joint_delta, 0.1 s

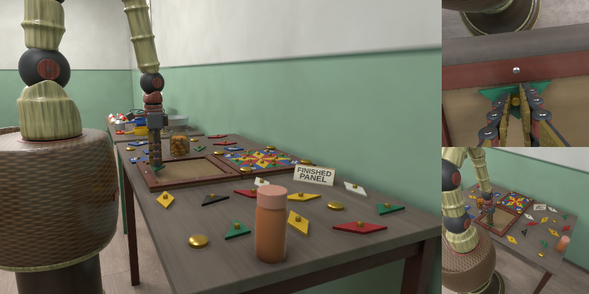R joints -33 6 37 127 0 10 18, 302 176 62, 0 0 -100, -25 97 0, 12. Torso joints 308. Base. Camera 465 -935 371, 6 97 -23, 100 -6 0

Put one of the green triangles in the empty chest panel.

R492503501497499500519488 B500500500
